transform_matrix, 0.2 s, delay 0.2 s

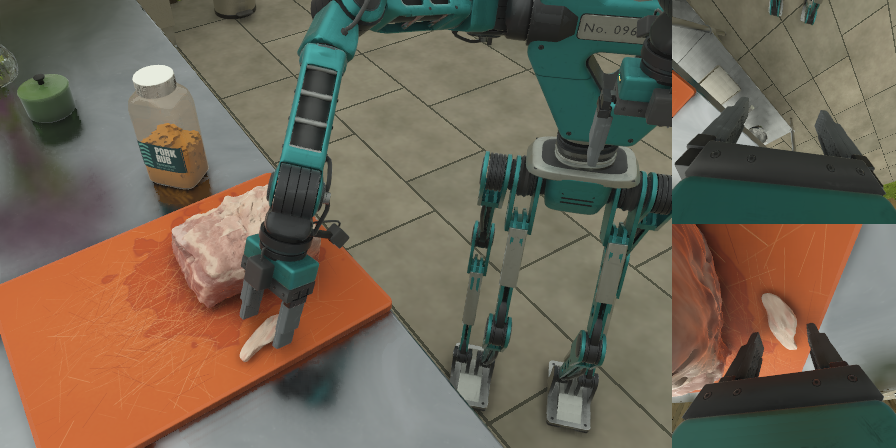R 614 -448 939, 32 -19 -93, 50 87 0, 62. L 410 -5 1148, 0 0 -100, 0 100 0, 94. Camera 1108 -182 1643, -69 -22 -69, -26 96 -4
right matrix: -0.804 0.501 0.322 0.614 0.465 0.866 -0.187 -0.448 -0.372 -0.001 -0.928 0.939; gripper: 0.062
left matrix: -1.000 0.000 0.000 0.410 0.000 1.000 0.000 -0.005 0.000 0.000 -1.000 1.148; gripper: 0.094

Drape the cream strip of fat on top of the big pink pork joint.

right matrix: -0.803 0.500 0.323 0.615 0.464 0.866 -0.187 -0.448 -0.373 0.000 -0.928 0.933
